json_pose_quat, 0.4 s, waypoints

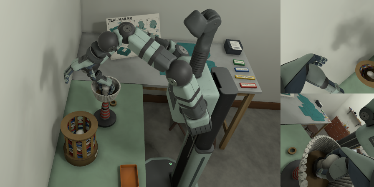R 434 -206 241, 1 2 -100, -100 1 -1, 30, tips 17 18 104, 17 61 105, 3 62 105, -10 57 102. L 547 104 617, 0 0 -100, -100 0 0, 81, tips 13 10 103, 18 -89 104, 3 -89 105, -11 -90 102. Base. Camera 496 928 1368, -16 -69 -70, -99 11 11
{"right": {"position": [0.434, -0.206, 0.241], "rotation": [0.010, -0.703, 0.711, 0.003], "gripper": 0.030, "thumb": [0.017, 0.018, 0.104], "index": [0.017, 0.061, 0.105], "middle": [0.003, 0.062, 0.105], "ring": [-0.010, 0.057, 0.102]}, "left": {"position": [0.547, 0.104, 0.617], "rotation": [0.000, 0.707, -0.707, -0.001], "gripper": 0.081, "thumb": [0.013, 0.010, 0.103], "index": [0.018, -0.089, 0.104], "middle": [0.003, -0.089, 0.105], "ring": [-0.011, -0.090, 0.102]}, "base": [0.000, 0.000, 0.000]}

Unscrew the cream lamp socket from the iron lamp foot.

{"right": {"rotation": [0.008, -0.742, 0.671, 0.001], "gripper": 0.016, "thumb": [0.011, 0.044, 0.096], "index": [0.017, 0.045, 0.101], "middle": [0.004, 0.052, 0.102]}, "left": {"position": [0.546, 0.103, 0.618]}}
